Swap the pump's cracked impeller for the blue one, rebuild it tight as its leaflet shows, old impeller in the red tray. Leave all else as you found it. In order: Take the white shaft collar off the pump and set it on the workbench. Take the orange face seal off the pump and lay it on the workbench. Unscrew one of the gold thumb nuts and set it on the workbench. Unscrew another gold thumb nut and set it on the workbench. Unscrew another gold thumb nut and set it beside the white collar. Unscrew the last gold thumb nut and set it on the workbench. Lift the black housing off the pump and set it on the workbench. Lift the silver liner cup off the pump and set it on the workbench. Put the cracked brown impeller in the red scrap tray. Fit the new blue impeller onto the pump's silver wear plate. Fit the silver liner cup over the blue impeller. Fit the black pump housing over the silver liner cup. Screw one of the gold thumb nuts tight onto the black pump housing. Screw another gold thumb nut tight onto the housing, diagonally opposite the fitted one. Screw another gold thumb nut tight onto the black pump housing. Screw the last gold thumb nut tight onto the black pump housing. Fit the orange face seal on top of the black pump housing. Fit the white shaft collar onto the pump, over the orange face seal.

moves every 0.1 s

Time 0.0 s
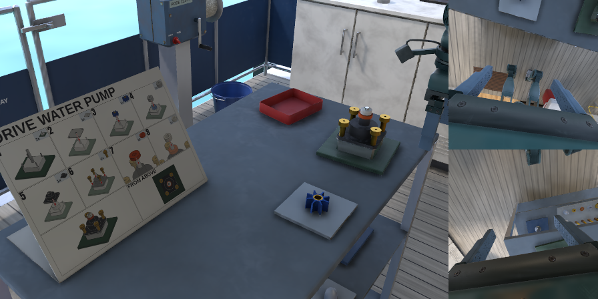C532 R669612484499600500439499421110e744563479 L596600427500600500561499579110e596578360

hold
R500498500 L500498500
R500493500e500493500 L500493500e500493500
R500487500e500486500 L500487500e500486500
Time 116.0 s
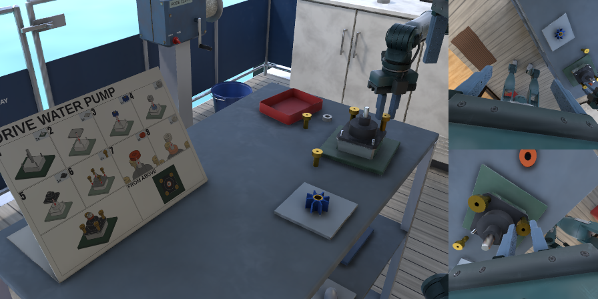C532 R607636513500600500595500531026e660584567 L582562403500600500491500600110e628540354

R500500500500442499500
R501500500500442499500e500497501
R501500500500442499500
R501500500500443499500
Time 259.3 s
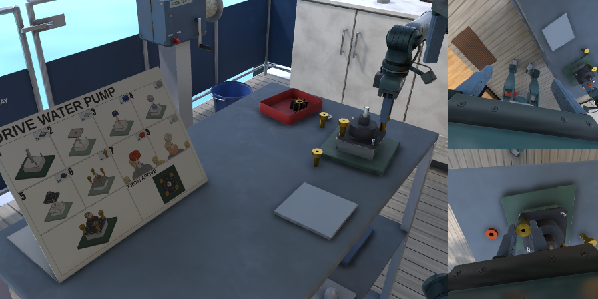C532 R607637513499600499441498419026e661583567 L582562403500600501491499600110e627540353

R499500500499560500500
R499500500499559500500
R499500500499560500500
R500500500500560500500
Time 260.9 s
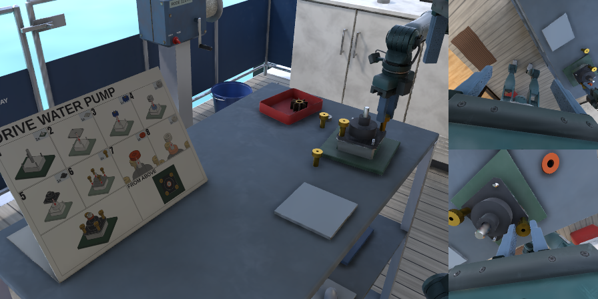C532 R607637513499600500588501548026e661583567 L582562403500600501491499600110e627540353

R500500500499560500500
R500500500499556500500
R500500500500534500500
R500500500500512500500
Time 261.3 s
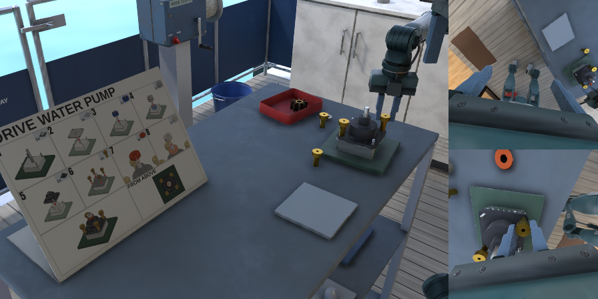C532 R607637513499600499597501476026e661584567 L582562403500600500491500600110e627540353

hold
hold
R500500500500475500512
R500500500500450500500
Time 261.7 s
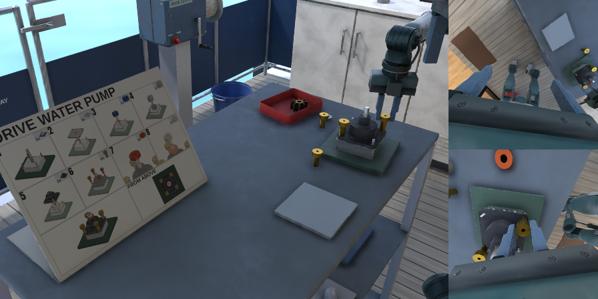C532 R607637513499600499599501489027e661584567 L582562403500600500491500600110e627540353

R500500500500441500500
R500500500500441501500
R500500500500441501500
R500500500501440500500
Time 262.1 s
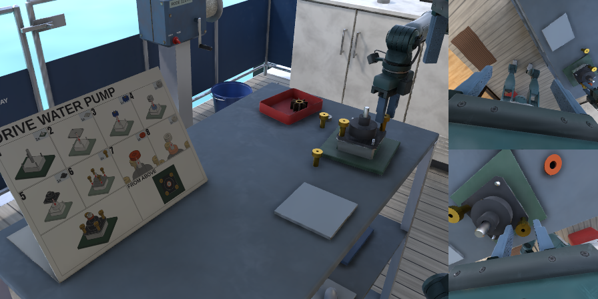C532 R607637513498600499572502570038e661584567 L582562403500600500491500600110e627540353

R500500500501440500500
R500500500500441500500
R500500500500441500500
R500500500500440500500
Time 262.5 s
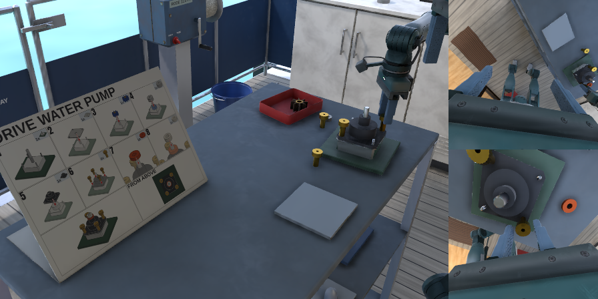C532 R607637513499600499490500600038e661584567 L582562403500600500491500600110e627540353

R500500500500440500500
R500500500500440500500
R500500500500441501500
R500500500500440501500e500496500
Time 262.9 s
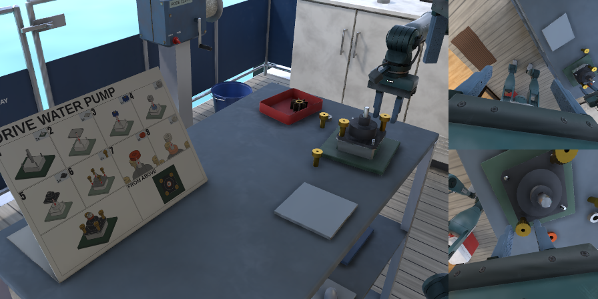C532 R607637513498600499416499555038e661584567 L582562403500600500491500600110e627540353

R500500500500440500500
R500499500501441500500
R500500500501441500500
R500500500500440500500
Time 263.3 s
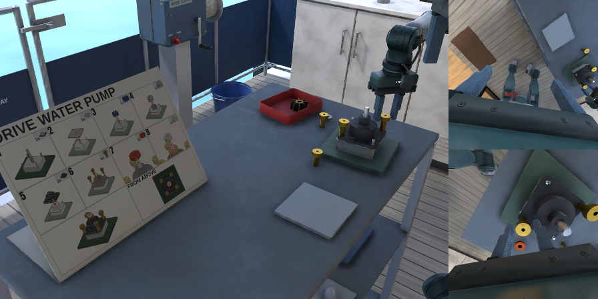C532 R607637513498600499405498469038e661583567 L582562403500600500491500600110e627540353

R500500500500440500500
R500500500500441500500
R500500500500440500500
R500500500500440500500
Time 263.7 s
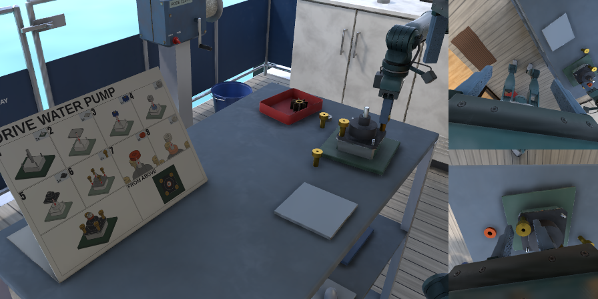C532 R607637513499600499465498406038e661583567 L582562403500600500491500600110e627540353

R500500500501441501500
R500500500501444501478
R500500500500465500500
hold
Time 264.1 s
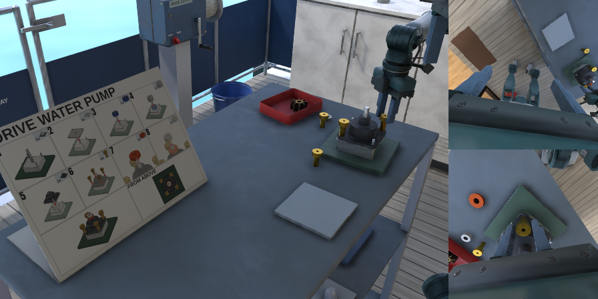C532 R607637513499600499538499407027e661584567 L582562403500600500491500600110e627540353

R500500500500498500500
R500500500500504500500
R500500500500525500500
R500500500500547500500
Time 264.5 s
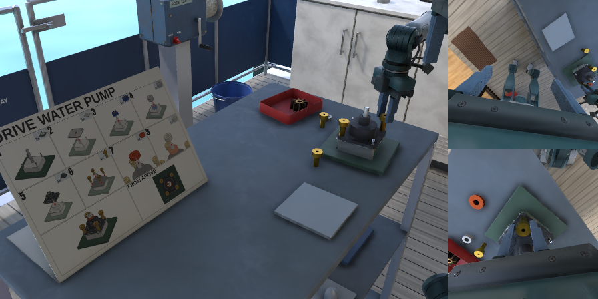C532 R607637513498600499525499403026e661584567 L582562403500600500491500600110e627540353

R500500500500558500500
R500500500499560500500
R500500500499559500500e500498500
R500500500499560500500
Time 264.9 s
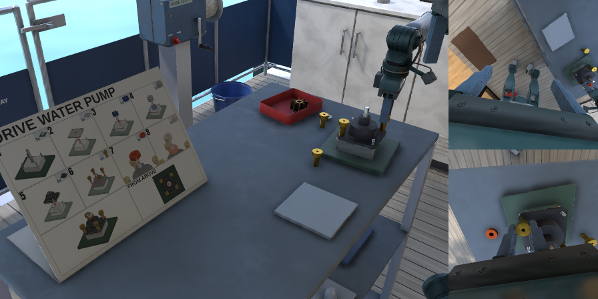C532 R607637513498600499441499419026e661584567 L582562403500600501491499600110e627540353

R500500500499560500500
R500500500499560500500
R500500500499559500500
R500500500499560500500
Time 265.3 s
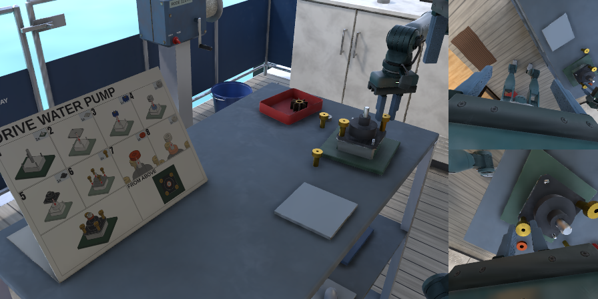C532 R607637513499600500400499495026e661584567 L582562403500600501491499600110e627540353

R500500500499560500500
R500500500499560500500
R500500500499560500500
R500500500500560500500e500497501
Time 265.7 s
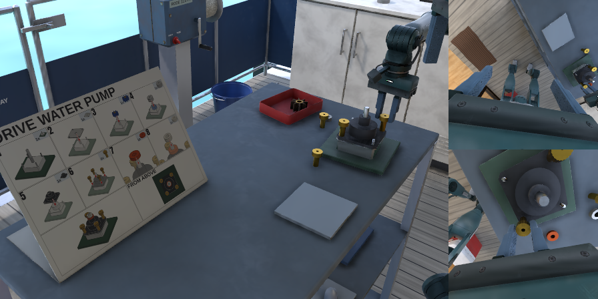C532 R607637513499600499434500575026e661584567 L582562403500600500491500600110e627540353

R500500500500559500500
R500500500500560500500
R500500500499560500500
R500500500499559500500
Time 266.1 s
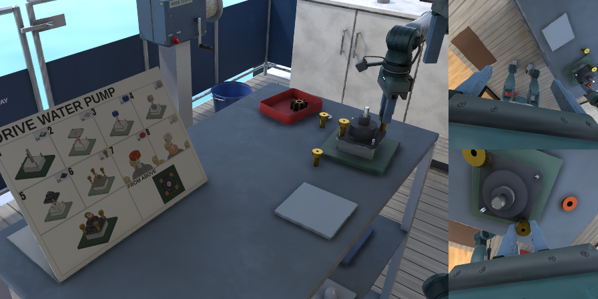C532 R607637513499600500518501598026e661584567 L582562403500600500491500600110e627540353

R500500500499560500500
R500500500499560500500
R500500500499560500500
R500500500499560500500
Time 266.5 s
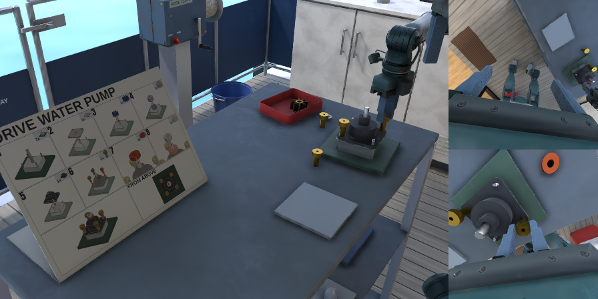C532 R607637513499600500588501548026e661584567 L582562403500600501491499600110e627540353

R500500500499560500500
R500500500499555500500
R500500500500534500500
R500500500500512500500
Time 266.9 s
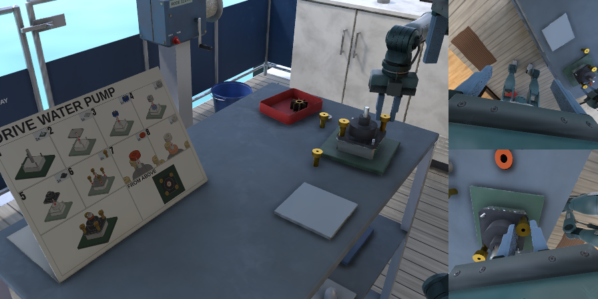C532 R607637513499600499597501476026e661584567 L582562403500600500491500600110e627540353

hold
hold
R500500500500475500512
R500500500500451500500
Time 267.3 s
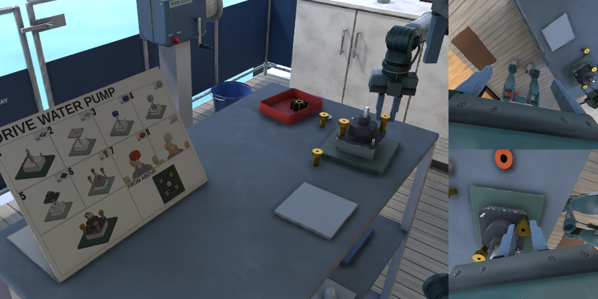C532 R607637513499600499599501489028e661584567 L582562403500600500491500600110e627540353

R500500500500442500500
R500500500500440501500
R500500500500440501500
R500500500501440500500e498497500
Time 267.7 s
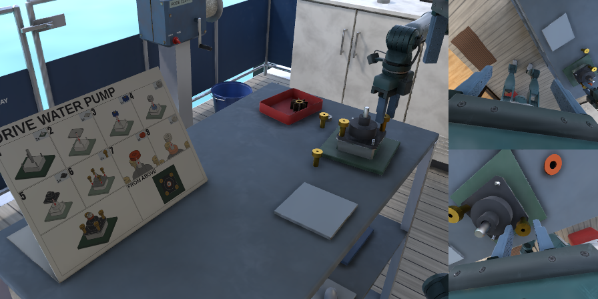C532 R607637513499600499572502570038e661584567 L582562403500600500491500600110e627540353

R500500500501440500500
R499499500500440500500
R500500500500441500500
R500500500500441500500
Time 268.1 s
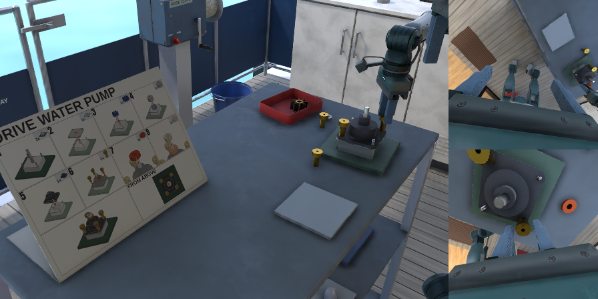C532 R607637513499600500490500600038e661583567 L582562403500600500491500600110e627540353

R500500500500441500500
R500500500500440500500
R500500500500440501500
R500500500500441501500
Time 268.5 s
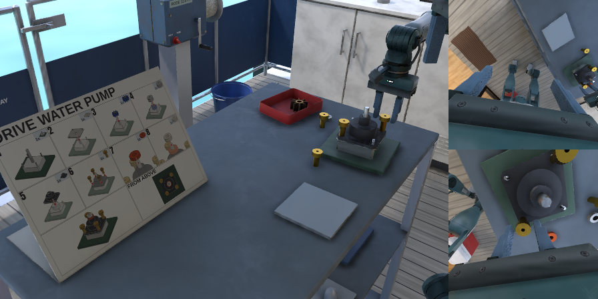C532 R607637513498600499416499555038e661583567 L582562403500600500491500600110e627540353

R500500500500441500500
R500500500501440500500
R500500500501440500500
R500500499500440500500
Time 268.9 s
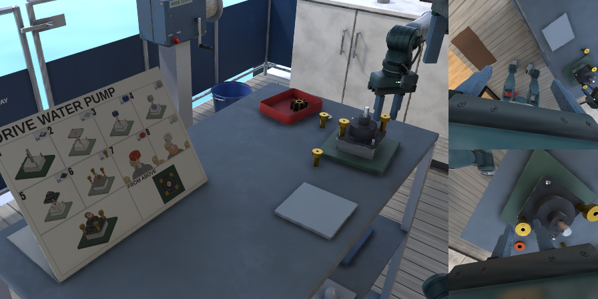C532 R607637513498600499405498469038e661584567 L582562403500600500491500600110e627540353

R500500499500441500500
R500500500500441500500
R500499500500440500500
R500499500501440500500
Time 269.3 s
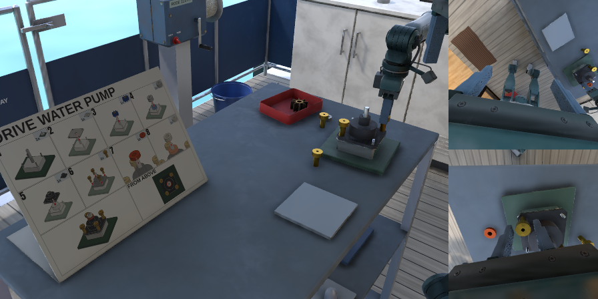C532 R607637513499600498465498406038e661584567 L582562403500600500491500600110e627540353

R500500500501441501500
R500500500500445500478
R500500501500465500500e500495501
R500500500500487500500
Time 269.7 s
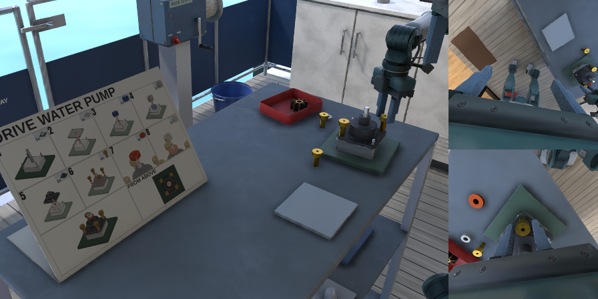C532 R607637513499600499537499407028e661583567 L582562403500600500491500600110e627540353

hold
hold
hold
R500500500500504500500
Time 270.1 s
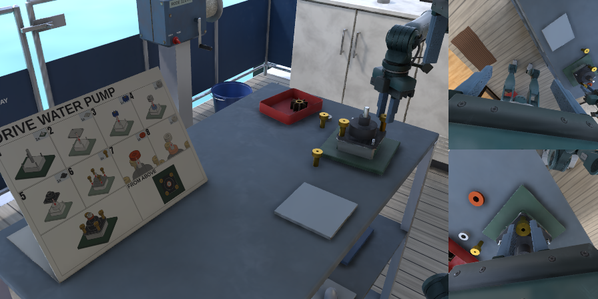C532 R607637513499600499538499408026e661583567 L582562403500600500491500600110e627540353

R500500500500525500500
R500500500500548500500
R500500500500558500500
R500500500500559500500
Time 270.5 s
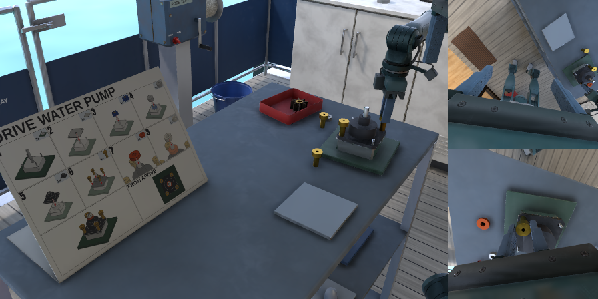C532 R607637513498600499471499404026e661583567 L582562403500600500491500600110e627540353

R500500500499560500500
R500500500499560500500
R500500500499560500500
R500500500499560500500
